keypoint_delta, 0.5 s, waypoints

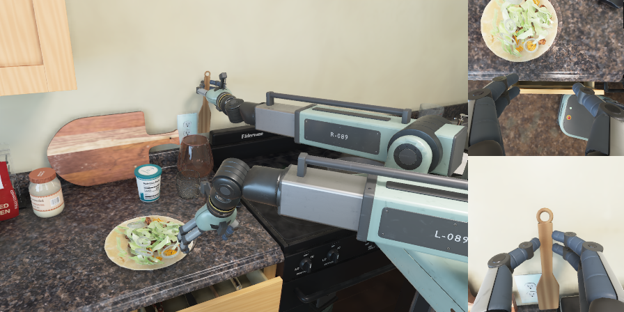R -76 387 1324, -42 -4 91, 91 3 42, 17, tips 0 -17 145, 12 17 146, -12 16 147. L -38 576 709, -21 90 38, 91 4 41, 85, tips 0 52 145, 12 -51 147, -12 -50 146. Camera 707, 2 45 89, 100 -5 0

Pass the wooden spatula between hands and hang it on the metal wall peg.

R499533505514501506487501493t500516493i500488496m500485494 L500500500504500501496500497t500500500i500500500m500500500
